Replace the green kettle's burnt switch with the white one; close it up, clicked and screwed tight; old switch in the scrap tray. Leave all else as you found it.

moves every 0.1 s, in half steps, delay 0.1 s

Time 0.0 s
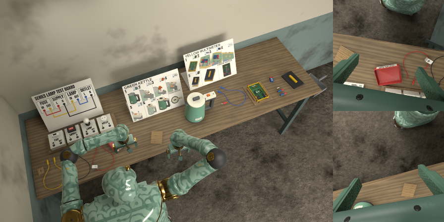C558 R509893419500600500405500469110e550799373 L431892427500600501405500469110e367839393

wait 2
R500498508504502502500
R499496520510502505500
R500494533515504508500
R501490545522504510500
R500484559528506513500
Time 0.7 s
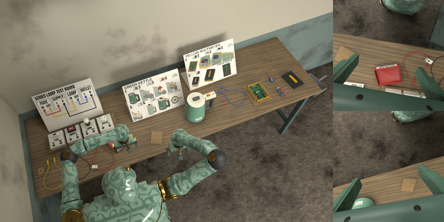C558 R509892423497600506404499471110e552801372 L431892427500600501405500469110e367839393

R501478569533506516500
R502468579542506519500e525524480
R503458587547506522500e525528477
R503448592548504524500e531536480 L500498497
R504438594551502527500e532542482
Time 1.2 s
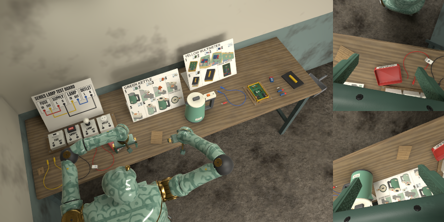C558 R509885443483590540403492475110e559807368 L431892427500600501405500469110e367839393

R505426592557500527500
R504414585558496528500
R499404576562492530500e533558489
R498400564562488530500e530558492
R492398548562482527500e527562500
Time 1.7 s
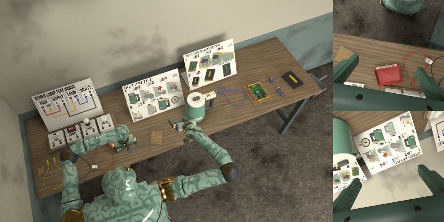C558 R510865467462552576408482466110e568820364 L431892427500600501405500469110e367839393

R487400531561476523500
R478406512559470520500
R469416496557464518500e516572523
R459430478555458513500e511572530
R448446464551452505500e507564534
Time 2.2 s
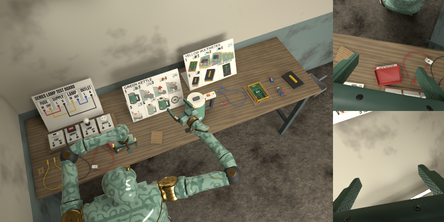C558 R506840474436497577423490436110e573837367 L431892427500600501405500469110e367839393

R442466450545450499500e499554541
R436488442540446493500e496546544
R437508436536444486500e490538552
R438526435529444479500e487528555
R445542436524444473500
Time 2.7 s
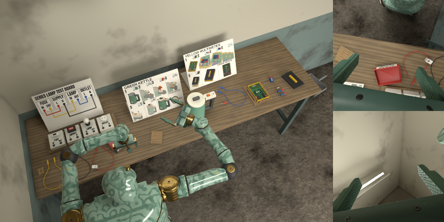C558 R490833460408476532463523410110e573851378 L431892427500600501405500469110e367839393

R453552440520446466500
R463562444516450461500e479510551
R475566452511454458500
R488568463506460454500
R497564473504466451500e477496546
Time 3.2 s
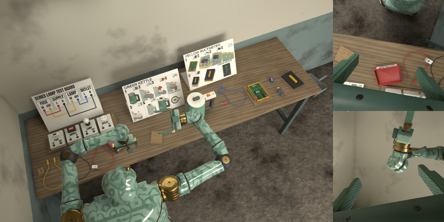C558 R478848445402506482519541411110e567855392 L431892427500600501405500469110e367839393

R506558483502472449500
R515548489501478450500e479464533 Le499500501
R519542494501482453500e482460527
R523530498501488456500e480470523 Le499500501
R523526501498492459500e481476520
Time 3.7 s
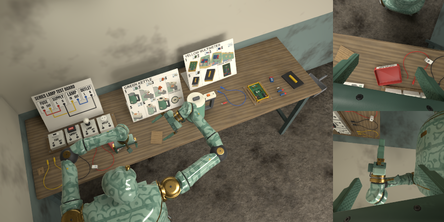C558 R480862441421547460556525421110e561849402 L431892427500600501405500469110e367839393

R522516504499496463500
R520510504500498470500
R517508504500498476500
R514504504499500482500
R510502502499500487500
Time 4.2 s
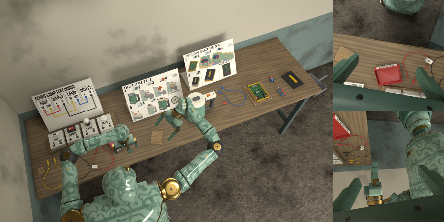C558 R486867442441568456564505423110e557844406 L431892427500600501405500469110e367839393

R506500500500500492500
hold
hold
hold
hold
B501500499
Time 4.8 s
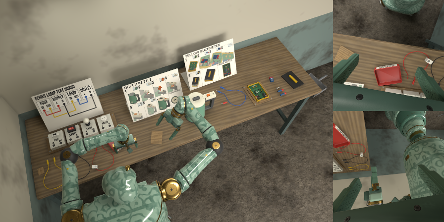C558 R488868442446572456564500423110e556843407 L431892427500600501405500469110e367839393

B502499497
B504499495
B505498494
B506498492
B507498491
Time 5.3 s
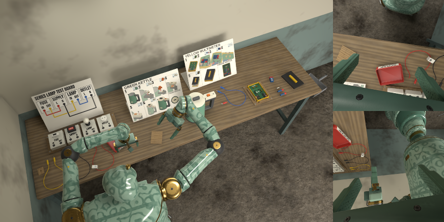C558 R489868443445572457562500422110e557843407 L433892429500600501404500470110e368839396

B509498489
B510497488
B511496486
L500500500 B512496485
B513496484
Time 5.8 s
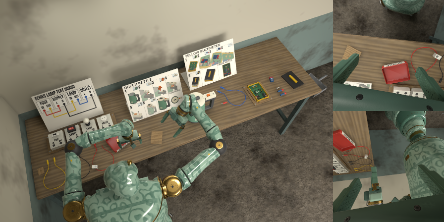C558 R495868447443572459559500419110e560843407 L438892435500600501403500475110e371839404

B514496482
B515495481
B517495479
B518494478
R500500500 B518494477
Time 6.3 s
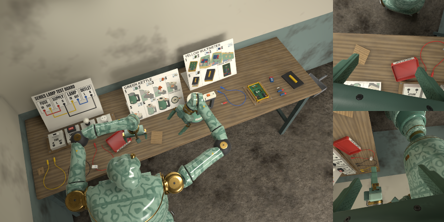C558 R504868451441572464553500415110e566843407 L446892444500600501402500482110e377839418

B519494476
B520494475
B522493474
B522493472
B523492471
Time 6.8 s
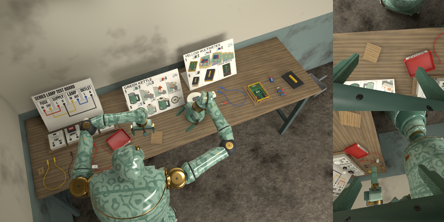C558 R516868457437572470544500410110e573843407 L457892455500600501400500491110e386839435

B523492470
B524492470
B525492469
B526492468
B526491468
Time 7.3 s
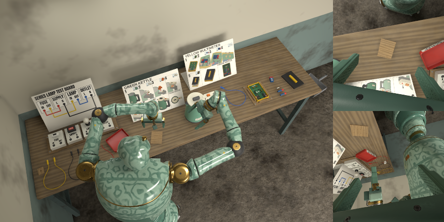C558 R531868461434572477533500406110e582843405 L473892467500600501400500503110e400839455

B527491467
B527491466
B527491465
B528491465
B528491465
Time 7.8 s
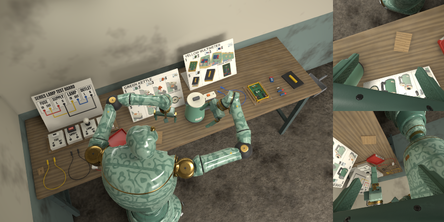C558 R549868465432572486521500402110e592843402 L492892477500600501401500516110e417839475

B528490464
B529490463
B529490463
B529490464
B529491464
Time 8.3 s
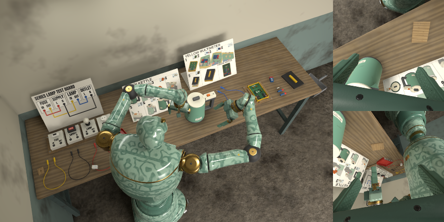C558 R566868465431572494508500400110e602843398 L511892485500600501404500528110e439839494

B529491463
B529490464
B529490464
B529490463
B529490464
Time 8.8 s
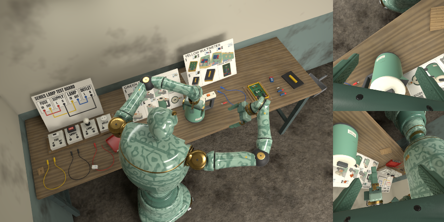C558 R585868464431572504495500400110e612843392 L533892491500600501409500541110e464839510

B529491465
B528491464
B527491465
B528491466
B527491466
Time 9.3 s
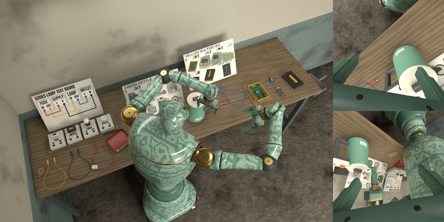C558 R605868459432572514480500402110e620843385 L558892494500600500416500555110e489839522

B527491466
B526491467
B525491468
B524492470
B524492470
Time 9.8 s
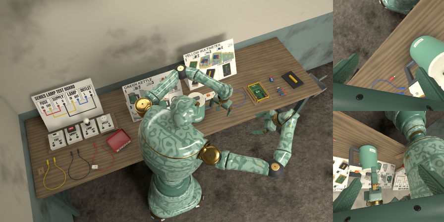C558 R622868453434572523468500405110e627843377 L579892493501600500424500565110e515839530

B523493471
B523493472
B522493473
B521493473
B520493475
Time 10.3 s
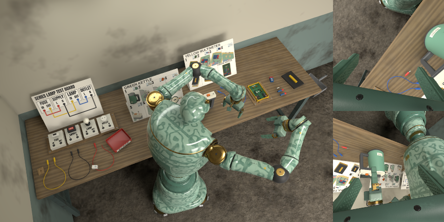C558 R635868446437572530457500410110e632843370 L597892491501600500431500573110e537839534

B519494476
B518494477
B517495479
B516495480
B515495481
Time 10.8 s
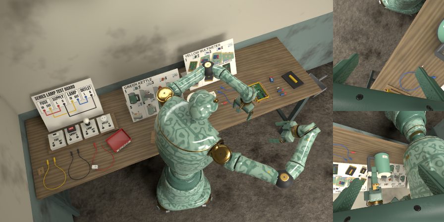C558 R645868439440572535450500414110e636843364 L612892487501600500438500578110e556839536

B514495482
B513496484
B512497485
B511497487
B510497488
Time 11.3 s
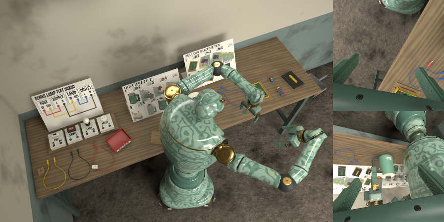C558 R652868434442572539444500417110e638843359 L622892484501600500443500582110e570839536

B508497490
B507498491
B506498493
B505498494
B503499496
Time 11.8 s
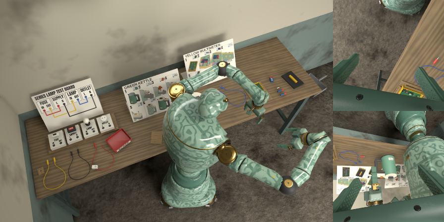C558 R656868431444572541441500419110e639843356 L627892482501600500446500584110e578839535

B502500497
hold
hold
hold
hold
L496496517500500500460
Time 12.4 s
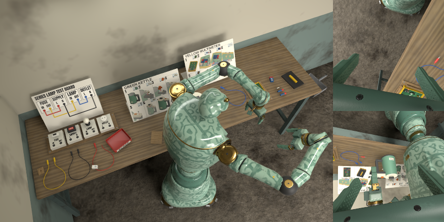C558 R656868430444572541441500419110e639843356 L628892482501600500446500584110e579839535

L494492538500502500460
L490486569500504500460
L487480596500504500480
L485476611500504500500
L482476617500504500500e444502570
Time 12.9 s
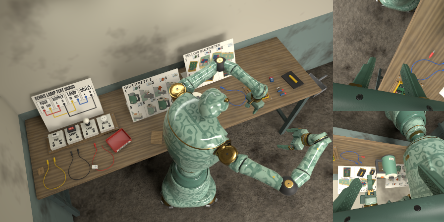C558 R657868430444572541441500419110e639843356 L626890493501600500448500585049e573838545

L479476616500504500500e445508564
L473478616501504501500
L462480613501504501500
L454480610501504501500
L448480607501504501500
